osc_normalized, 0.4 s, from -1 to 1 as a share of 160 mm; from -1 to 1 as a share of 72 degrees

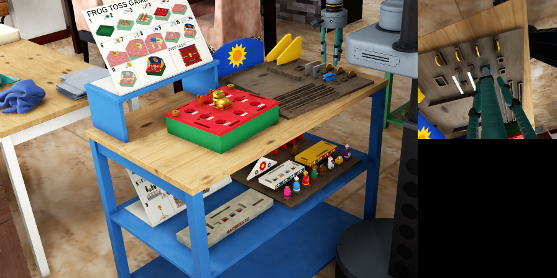R 427 -163 94, 0 1 -100, -92 -40 0, 50. Base. Camera -751 1508 816, 68 -57 -46, -67 -74 -8

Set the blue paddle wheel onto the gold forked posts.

[-0.008, -0.034, -0.136, 0.000, -0.001, 0.004, 0.21, 0.000, 0.000, 0.000]
